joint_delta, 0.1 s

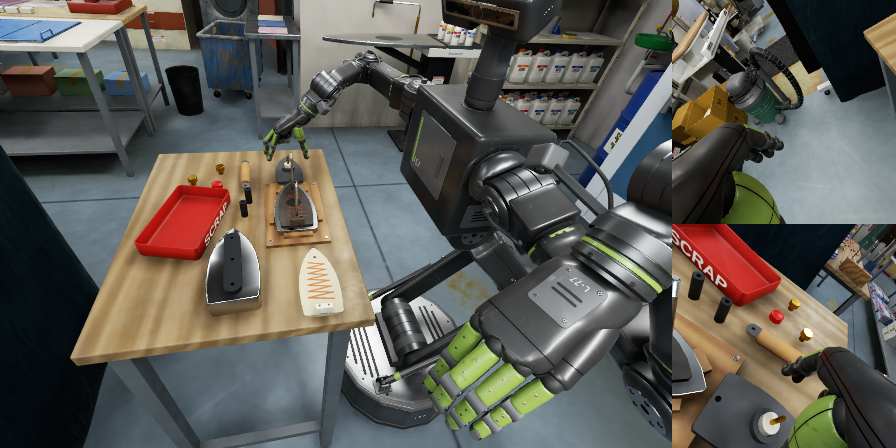R joints 89 83 -86 137 -119 69 -118, 394 -281 917, 2 6 -100, 100 -2 2, 96, tips 15 -9 124, 23 102 126, 6 103 125, -10 40 66, -21 39 60. L joints -25 77 84 120 87 -115 27, 269 479 1099, 1 0 -100, -97 -26 -1, 96, tips 15 12 123, 21 -106 124, 4 -106 125, -13 -107 122, -28 -104 102. Torso joints 336. Base. Camera 462 596 1406, -20 -73 -65, -98 20 6

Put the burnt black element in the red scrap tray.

R570464532497579573503499t500500500i500500500m500500500r500500500l500500500 L499499500500500501500500 B500500500
